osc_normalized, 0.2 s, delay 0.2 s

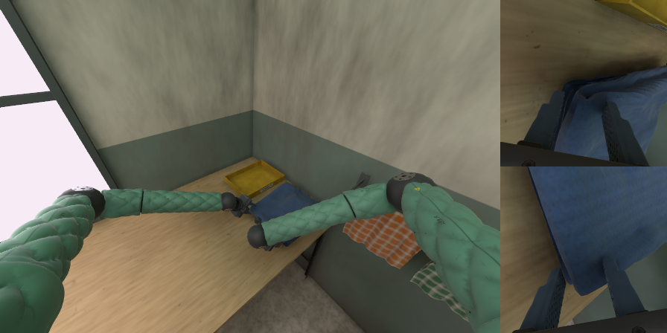R 663 -63 55, 50 -49 -71, 51 -50 70, 40. L 820 101 56, 50 -48 -72, 52 -50 70, 40. Base. Head 8 35. Camera 153 15 823, 81 11 -58, 14 -99 0

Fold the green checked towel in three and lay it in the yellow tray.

[-0.019, 0.015, 0.022, 0.000, 0.000, 0.000, 0.27, -0.016, 0.016, 0.021, 0.000, 0.000, 0.000, 0.27, 0.000, 0.000, 0.000, 0.000, 0.000]
